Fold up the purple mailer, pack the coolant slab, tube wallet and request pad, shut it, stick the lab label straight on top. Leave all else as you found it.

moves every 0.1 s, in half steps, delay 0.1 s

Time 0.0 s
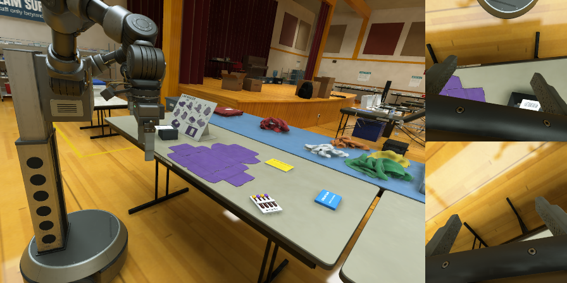C520 R462559381500600500458500591110e404466406 L396575543500600500458500591110e391486602

hold
R500496500 L500496500
R500486500e500486500 L500486500e500486500
R498470500e500470500 L500472500e500472500
R498458502e500460500 L498458500e500460500
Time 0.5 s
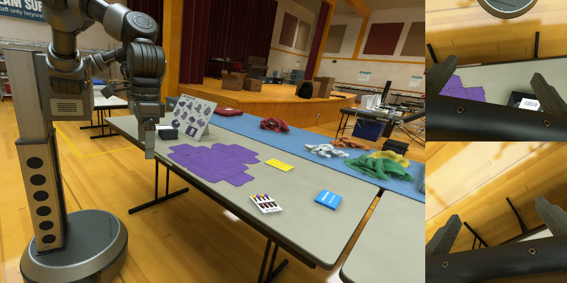C520 R462555381500600500458500591110e404463407 L396571543500600500458500591110e391482602

R498450502e498456502 L498450502e496454502
R500450500e500456504 L500450502e496454502
R500456500e500458502 L500456500e498458500
R500460500e500460500 L500462500e500460500
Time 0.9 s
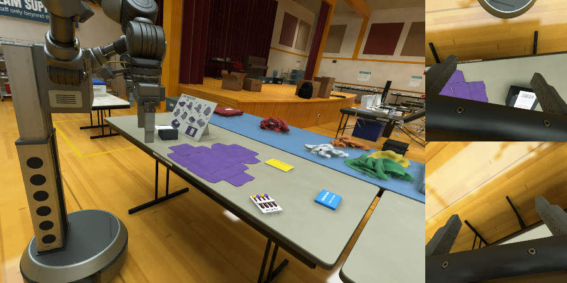C520 R462545381500600500458500591110e403453407 L395561543500600500458500591110e390473602

R500460500e500460500 L500460500e500460500
R500460500e500462500 L500460500e500462500
R498464502e500462498 L500464500e502462500
R500462502e500460498 L500462500e502460500
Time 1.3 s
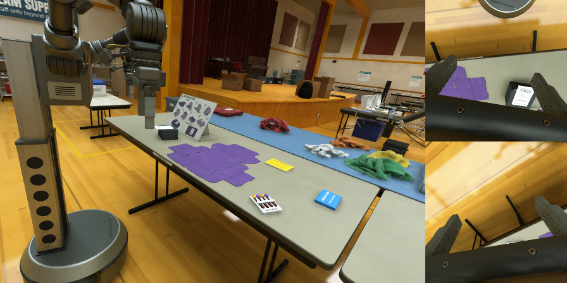C520 R462536381500600500458500591110e403444407 L396552543500600500458500591110e390464602

R500458500e500460500 L498460500e500460500
R500458500e500460500 L500460500e500460500
R498462500e500460500 L500462502e500462500
R500468500e502462498 L500466502e504464500
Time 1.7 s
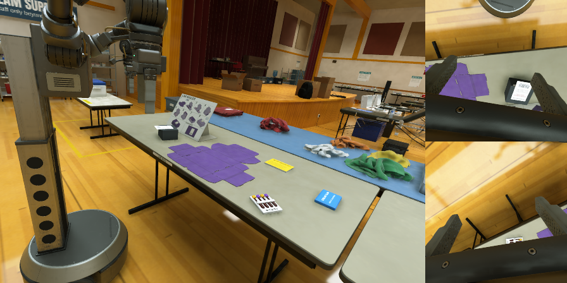C520 R462529381500600500458500591110e403438407 L396545543500600500458500591110e391458602

R500478500e503472494 L500478500e506474499
hold
hold
hold
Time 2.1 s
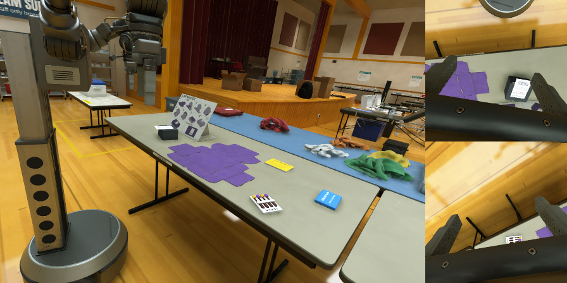C520 R462526381500600500458500591110e404432406 L396541543500600500458500591110e391453602

hold
L498498502
B500500499
B500500494
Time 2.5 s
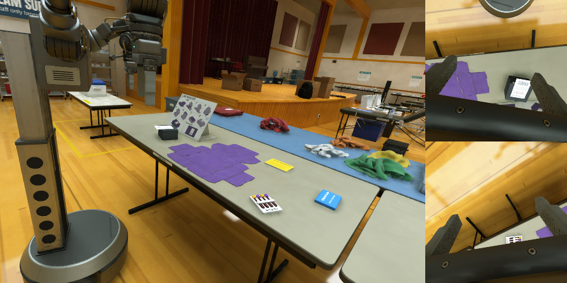C520 R462525381500600500458500591110e404432406 L396541543500600500458500591110e391452602

B500500484
B500500473
R496500496 B500500464
B500500455
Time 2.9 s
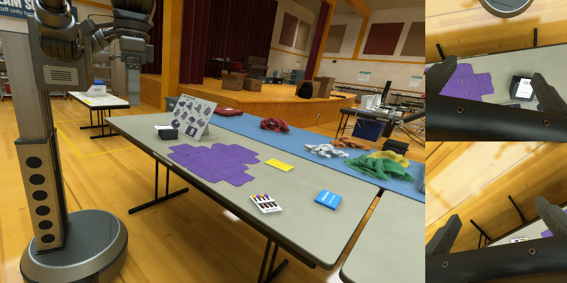C520 R452525371500600500465500594110e395432400 L398541538500600500465500594110e398452597

B500500447
L498498498 B500500441
R498498500 B500500435
L500500500 B500500430
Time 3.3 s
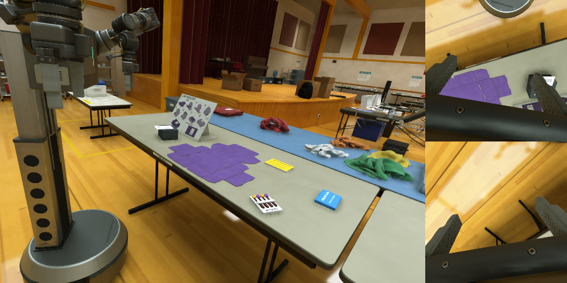C520 R424525350500600500483500598110e373432389 L400541524500600500482500598110e411452581

B500500426
R498500500 B500500422
B500500421
B500500422
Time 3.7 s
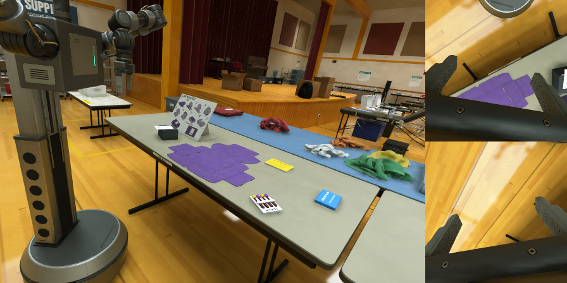C520 R382525330500600500506500600110e343432380 L400541505500600500506500600110e424452559

R498498502 B500500421
B500500425
R500498502 B500500428
B500500433
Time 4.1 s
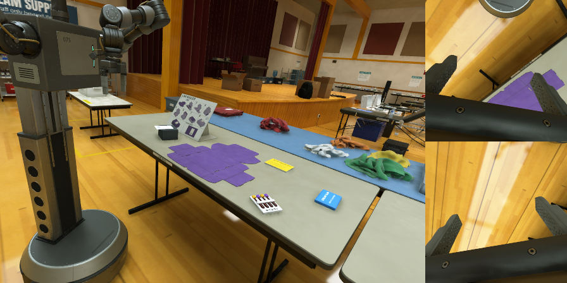C520 R337525321500600500529500596110e310432379 L396541487500600500529500596110e431452534

B500500439
B500500445
R502498502 B500500454
R504498502 B500500462
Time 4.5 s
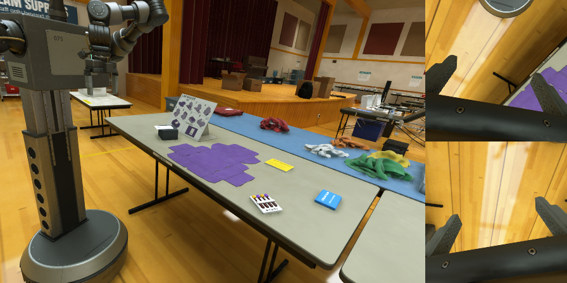C520 R304525321500600500545500589110e288432383 L390541475500600500545500589110e433452515

B500500471
B500500482
R504498500 L502500502 B500500491
R506498501
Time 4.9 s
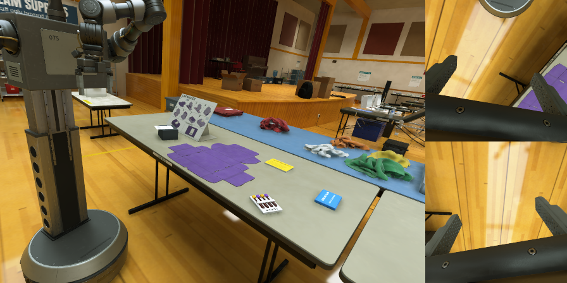C520 R292525323500600500550500586110e280432386 L387541471500600500550500586110e433452508

hold
hold
hold
hold
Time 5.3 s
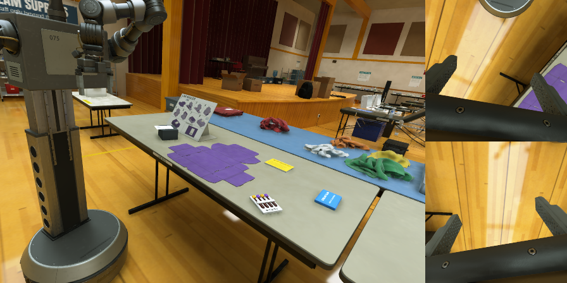C520 R293525323500600500550500586110e280432386 L387541471500600500550500586110e433452508

B501500500
B506500500
B514500500
B522500499
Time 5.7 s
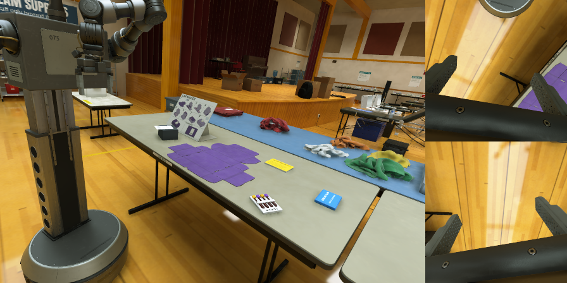C520 R294525322500600500550500586110e282432384 L389541470500600500550500586110e435452507

B530500499
B539500499
B546500499
B552500499
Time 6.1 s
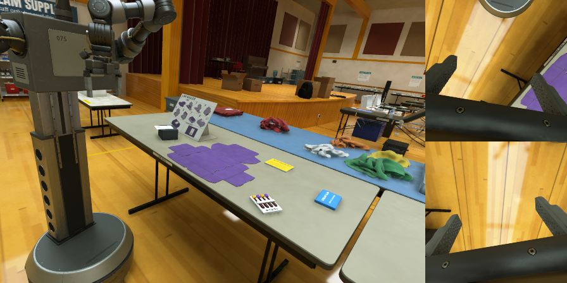C520 R309525314500600500551500586110e296432376 L403541461500600500551500586110e449452498

B558500499
B562500499
B565500499
B567500499
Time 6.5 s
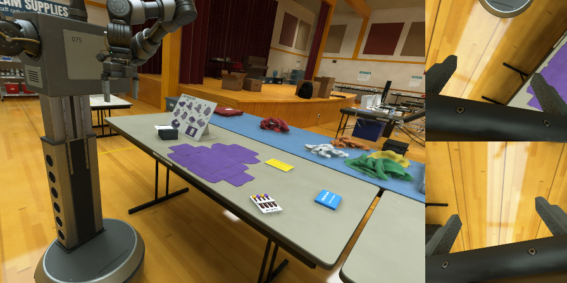C520 R332525300500600500551500586110e319432363 L427541447500600500551500586110e472452484

B570500498
B569500498
B569500499
B566500499
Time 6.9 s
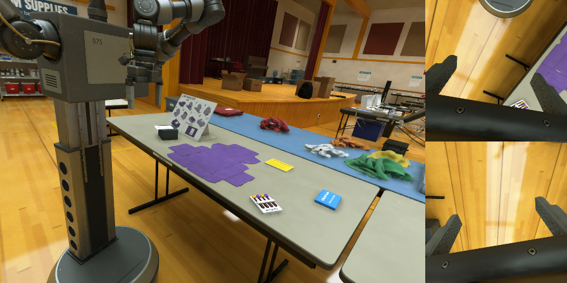C520 R357525284500600500551500586110e345432347 L453541431500600500551500586110e499452468

B563500499
B560500499
B554500499
B547500499
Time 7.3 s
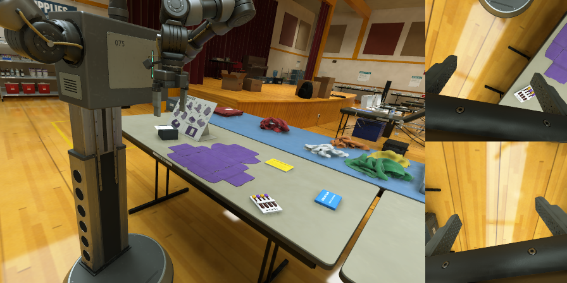C520 R380525271500600500552500586110e367432334 L476541417500600500551500586110e522452454

B541500499
B534500499
B526500499
B517500500
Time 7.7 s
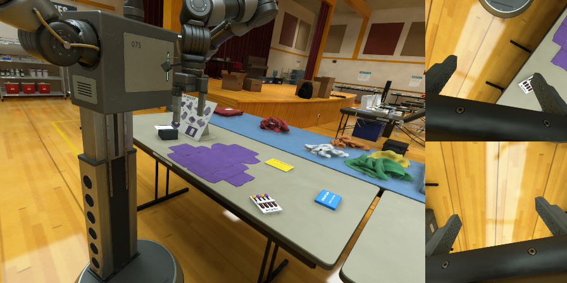C520 R393525263500600500552500586110e380432326 L489541409500600500552500586110e535452446

B508500500
B502500502
B500500508
B500500517
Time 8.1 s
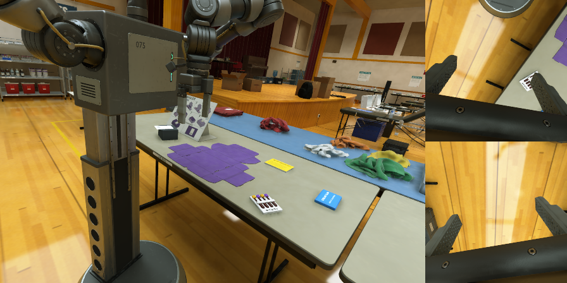C520 R395525262500600500551500586110e383432324 L491541409500600500551500586110e537452446

B500500525
R510500499 B500500532
B500500540
B499500546
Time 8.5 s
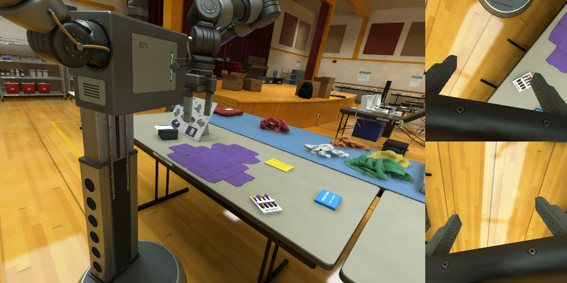C520 R415525259500600500543500590110e396432321 L495541415500600500542500591110e537452456

B499500552
R500498504 B500500558
L502500502 B500500565
B500500568
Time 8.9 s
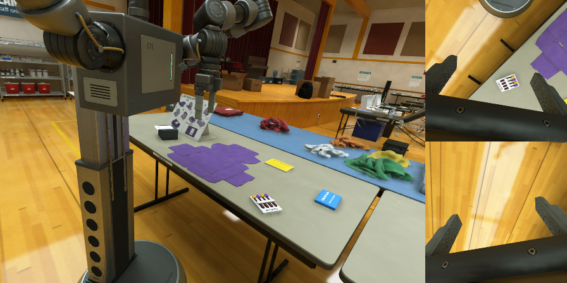C520 R448525261500600500526500597110e419432318 L500541428500600500526500597110e535452476

R504498500 B500500573
B500500576
L498498504 B500500578
B500500580
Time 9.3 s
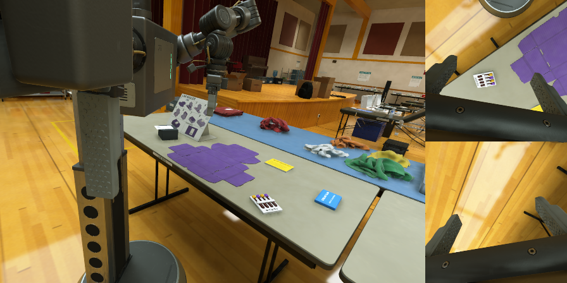C520 R493525271500600500503500600110e451432320 L505541446500600500503500600110e527452501

R500500502 B500500581
B500500582
B500500581
B500500581
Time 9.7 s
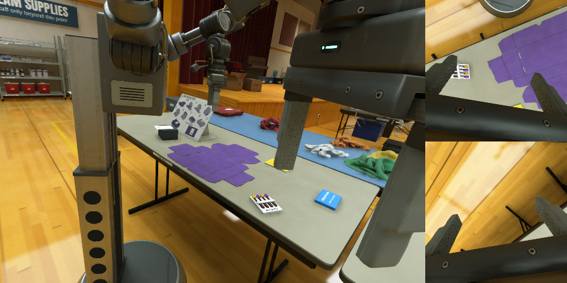C520 R536525294500600500478500598110e484432330 L504541466500600500478500598110e512452524

B500500579
B500500575
L498500500 B500500571
B500500566
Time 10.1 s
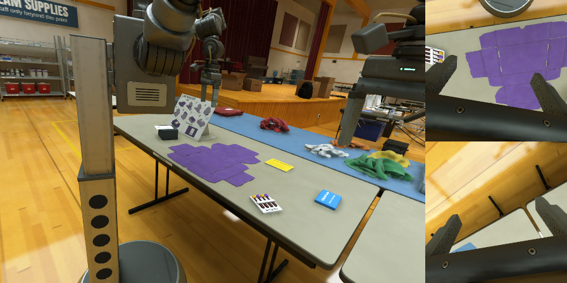C520 R570525324500600500456500590110e511432347 L499541484500600500456500590110e493452543

B500500561
R498498498 B500500556
B500500551
B500500545
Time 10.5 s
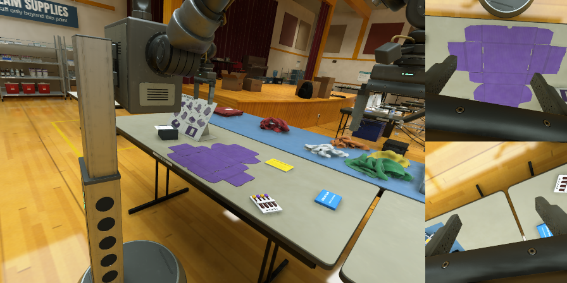C520 R589525348500600500443500582110e524432360 L493541495500600500442500582110e480452551

R498500498 B500500536
L500500498 B500500528
B500500521
R498500496 B500500514
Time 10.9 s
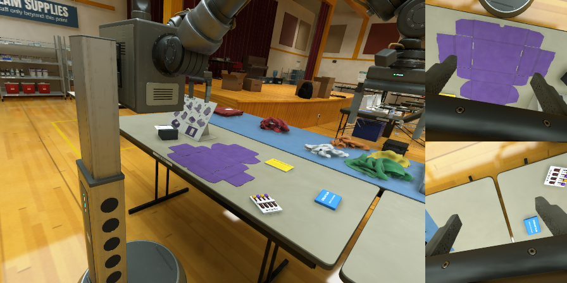C520 R599525367500600500434500575110e536432374 L488541502500600500434500575110e467452557

R496500496
hold
hold
R500500500
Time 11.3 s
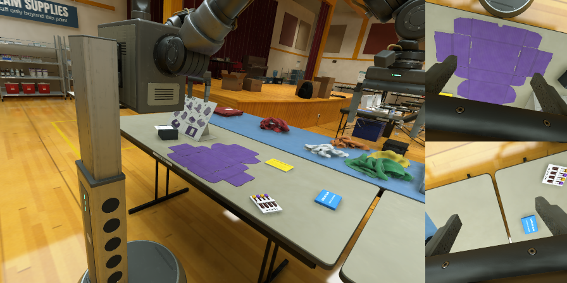C520 R600525368500600500433500574110e536432374 L488541503500600500433500574110e466452557

hold
L500500500
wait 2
R480554482510496505490 L505518515496472498460
R461608466517494510500 L511538527492444495460
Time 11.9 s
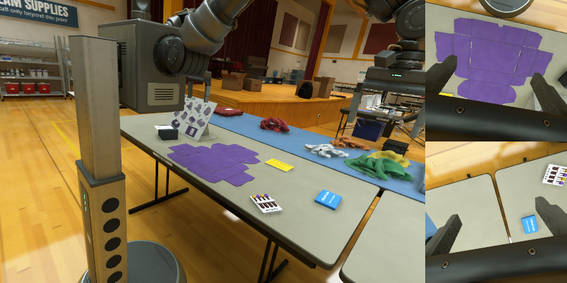C520 R600526367500600501433499574110e537435371 L488542503500600500431500573110e466454559

R456628474521492510500 L513546531492432497460
R461622490519488510500 L511546531492432497460
R459618508517486510500e520568460 L505546533492436497462
R455614526517486510500e523570468 L501546532492438499500
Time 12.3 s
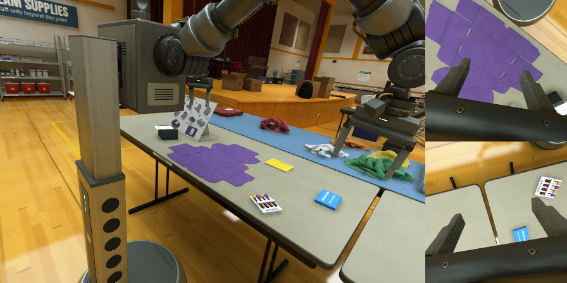C520 R590553363491598515428483567100e540451358 L490552510504600495405506530060e465465569

R454608540517484508500e525572474 L499546534494436501500
R453610550519480508500 L497550534494434501500
R456608560519478508500 L493552529494436501500
R457600570519476508500 L492550525494438501500
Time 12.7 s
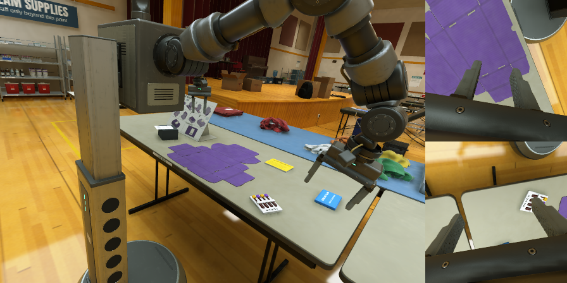C520 R580578372481594527421469554100e546467354 L490562517506599492402505482043e463475576

R454594582519474508500 L487552529494436501500
R453586590518472506500 L483554531494434503500e481544532
R452580600518468506500 L479556530494434503500
R454572602518468504500 L475556528494434503500
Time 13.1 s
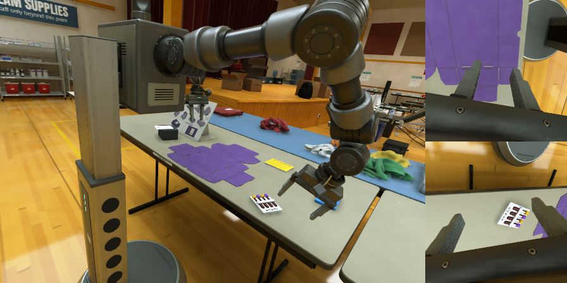C520 R571598390470589535415459532100e551490352 L487574523508599491422501438043e459486583

R452566606520466502500 L473556526493436505500
R453554608520464502500 L474552522495440506500
R453544608518464502500 L466556523495438506500
R458534604516466500500 L462558522495434506500
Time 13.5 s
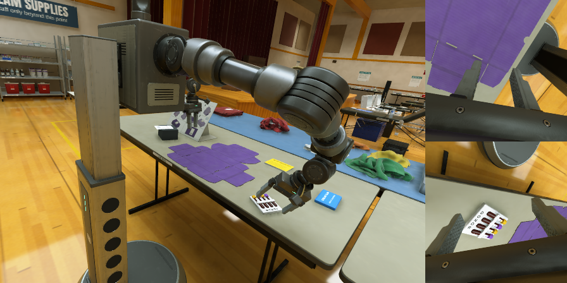C520 R561611414459583538411454502100e549524355 L481586528509599491459495409043e454498588

R456528604514464497500e518574560 L458558524495434506500e470546519
R449524614517458496500e527560573 L454556522495434508500
R446518623521452494500e534550588 L450554519497434508500
R443514629521448492500e539542600 L448554517497434508500
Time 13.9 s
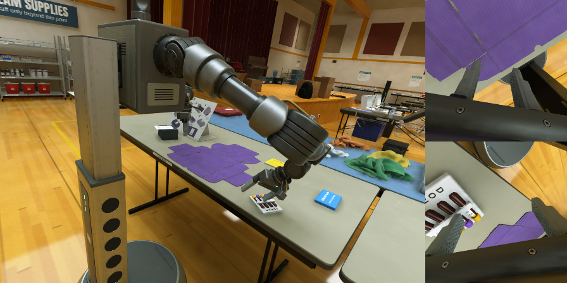C520 R550617437450579535414458470100e555538371 L472598533508599492508491401043e447508592

R444508621521448490500e538528602 L444554515497434508500
R447500609519450488500e533520600 L440552514499436508500
R448492605519448486500e532510606 L441548512499440506500
R445488607520442482500e533500620 L445544509499448506500
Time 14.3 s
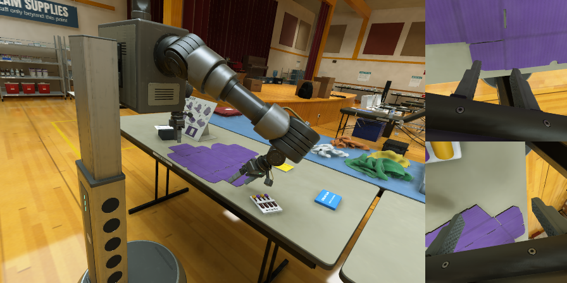C520 R539619463444579526431472433100e562543394 L460610536506600494555492417043e439519595

R448484601520440480500e530486625 L465544505500468504500
R448480598520438478500e524478631 L488550503
R453476590518438476500e518470630 L500552502
R460474583519438474500e512458630 L500548500
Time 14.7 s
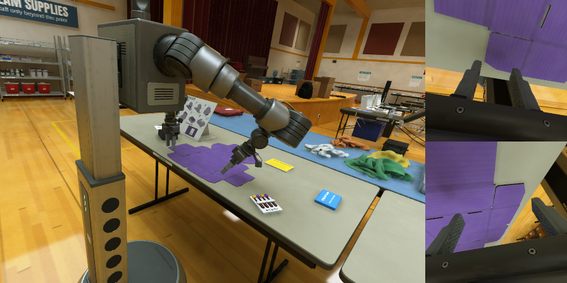C520 R527615485448584513466493406100e568539422 L454620537505600495570493429043e433528595

R465474571517440473500e504450623 L500530498
R472474564515442473500e495450614
R476472560513440471500e487442617
R480468558513438467500e478432620
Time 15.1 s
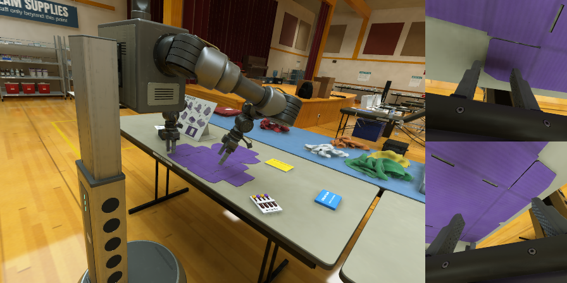C520 R520610500463593502511507401100e567527448 L454626537505600495570493429043e432531594

R487468553511440465500e473420610
R491468547509442467500e466422601
R498468544507446467500e459420592
R500476540507450467500e454436582
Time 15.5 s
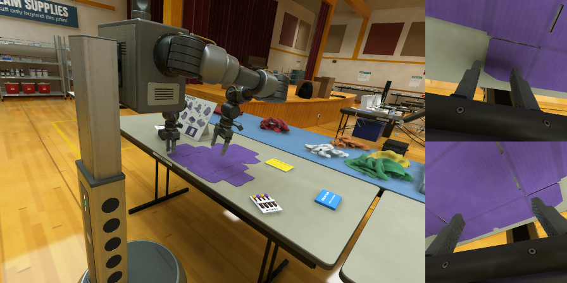C520 R518604510484599499551507414100e562515465 L454626537505600495570493429043e432531594

R502528524504470480500e465496547
R501582508503488492500
R502600500
R500592498e484574494
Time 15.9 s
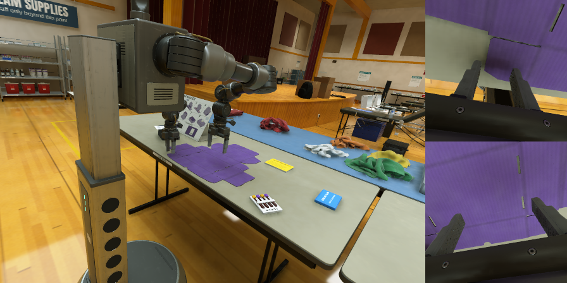C520 R518612516500600500571500429100e554516477 L454626537505600495570493429043e432531594

R500576498e487562493
R498556498500502500500e488544495
R498536500
R500522498
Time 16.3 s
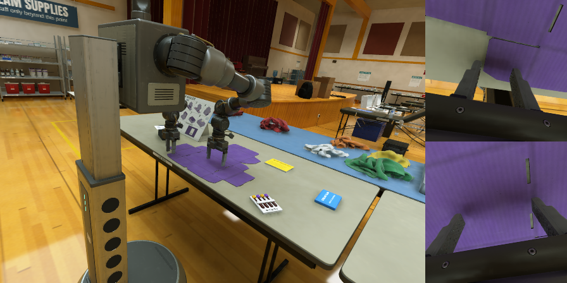C520 R518627516500600500570500429100e551526476 L454626537505600495570493429043e432531594

R500514500 L500500500
R500512498
R500510500
R500514500
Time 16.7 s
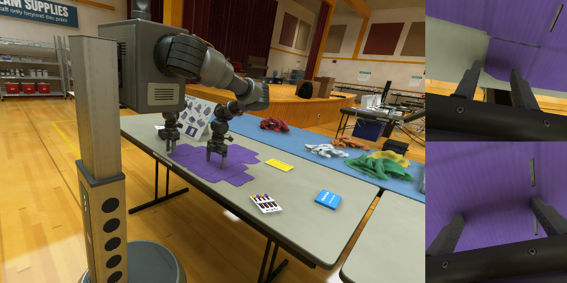C520 R518629516500600500570500429100e550527476 L454626537505600495570493429043e432531594

hold
hold
hold
hold
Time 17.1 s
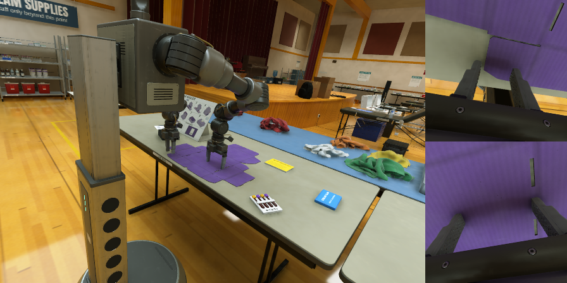C520 R518629516500600500570500429100e550528476 L454626537505600495570493429043e432531594

hold
hold
L504500502
hold
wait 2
